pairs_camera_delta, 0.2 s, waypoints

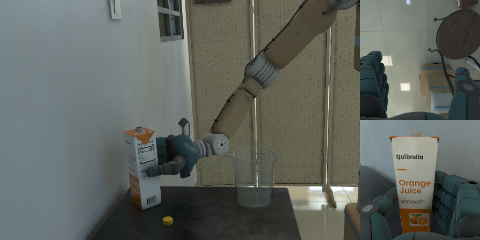R -103 135 1007, -83 20 -53, -56 -16 82, 62, tips 0 -54 180, 43 34 183, 14 34 183, -14 34 183, -43 34 183. L 898 109 467, 8 97 24, -98 3 20, 156, tips 0 97 180, 43 -93 183, 14 -93 183, -14 -93 183, -43 -93 183. Camera 476, -7 -97 -24

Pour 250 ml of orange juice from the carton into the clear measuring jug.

R: position x=-2 y=-10 z=-2 rotation rx=-0.1 ry=+0.1 rz=+0.0 grip=-15 thumb thumb_x=+0 thumb_y=+17 thumb_z=-2 index index_x=+0 index_y=-7 index_z=-2 middle middle_x=+0 middle_y=-7 middle_z=-2 ring ring_x=+0 ring_y=-7 ring_z=-2 little little_x=+0 little_y=-7 little_z=-2 | L: position x=-1 y=+0 z=+0 rotation rx=+0.0 ry=+0.0 rz=+0.1
